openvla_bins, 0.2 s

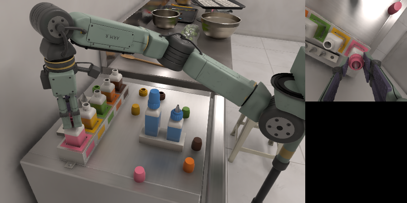R -214 39 609, -4 81 58, 30 57 -77, 35. Base. Camera 538, 5 -81 -58

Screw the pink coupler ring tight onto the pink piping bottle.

128 128 128 124 186 170 62 128 128 128
